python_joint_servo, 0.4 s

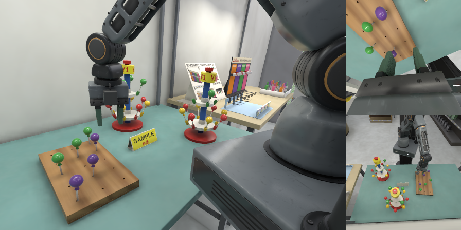R joints -41 37 100 -2 42 -132, 424 309 170, 4 0 -100, -9 -100 0, 44. Torso joints 536. Base. Camera -72 400 365, 81 -49 -34, -49 -87 7
arm.servo_j([-0.714, 0.642, 1.748, -0.040, 0.725, -2.305])
arm.gripper.move(0.044)
torso.move(0.536)
base.move(0.000, 0.000, 0.000)

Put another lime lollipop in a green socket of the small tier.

arm.servo_j([-0.848, 0.888, 1.393, 0.000, 0.852, -2.335])
